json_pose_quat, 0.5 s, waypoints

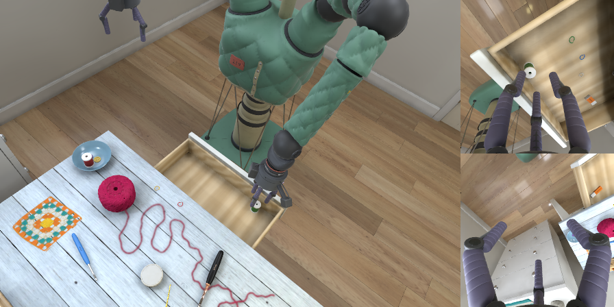R 532 -207 386, 0 0 -100, 0 100 0, 102. L 549 342 95, 18 -1 -98, 98 0 18, 46. Camera 1029 463 956, -52 -27 -81, -62 78 13
{"right": {"position": [0.532, -0.207, 0.386], "rotation": [0.001, 0.000, -1.000, 0.000], "gripper": 0.102}, "left": {"position": [0.549, 0.342, 0.095], "rotation": [0.066, 0.705, 0.703, 0.061], "gripper": 0.046}}

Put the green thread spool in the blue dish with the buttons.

{"left": {"position": [0.551, 0.343, 0.043], "rotation": [0.061, 0.705, 0.704, 0.065]}}
